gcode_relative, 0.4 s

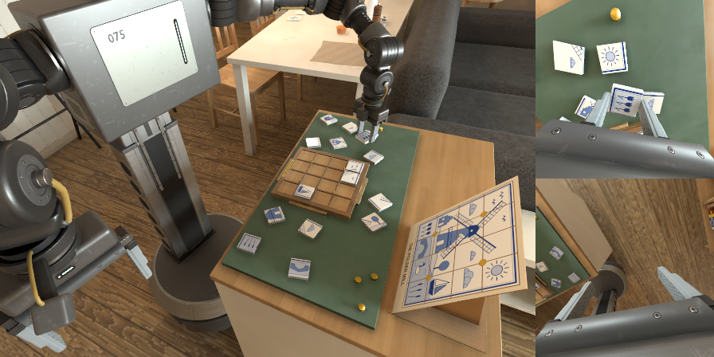R 498 -359 353, 0 0 -100, 0 -100 0, 110. L 440 520 73, 1 1 -100, 95 -31 0, 49. Base. Camera 788 -327 724, -51 51 -70, 75 66 -7

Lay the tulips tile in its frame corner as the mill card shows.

T2 G91 G1 X-61.0 Y-83.7 Z-0.4 A-0.2 B0.1 C16.2 S38.1
